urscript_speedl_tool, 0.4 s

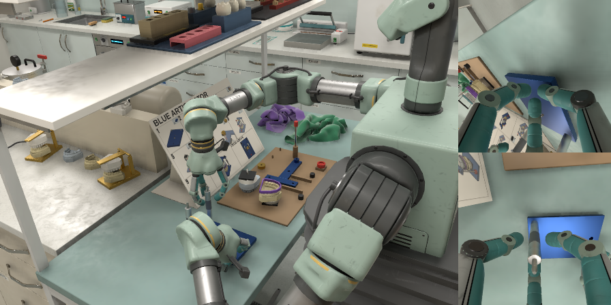R -96 655 951, 0 100 0, 41 0 -91, 34, tips 0 -25 147, 22 12 147, -22 12 147. L -30 729 810, 27 74 61, -31 67 -67, 11, tips 0 13 146, 12 -7 146, -12 -6 147. Base. Camera 763, -3 48 88, 100 6 0

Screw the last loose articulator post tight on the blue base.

speedl(in_tool([-0.001, 0.000, -0.001, 0.00, 0.00, -1.99]), a=5) # right
rq_move(194) # right
set_thumb([0.000, 0.000, 0.000]) # right
set_index([0.000, 0.000, 0.000]) # right
set_middle([0.000, 0.000, 0.000]) # right
speedl(in_tool([0.000, 0.000, 0.000, 0.00, 0.00, 0.00]), a=5) # left
rq_move(217) # left
set_thumb([0.000, 0.000, 0.000]) # left
set_index([0.000, 0.000, 0.000]) # left
set_middle([0.000, 0.000, 0.000]) # left
set_base([0.000, 0.000, 0.000])
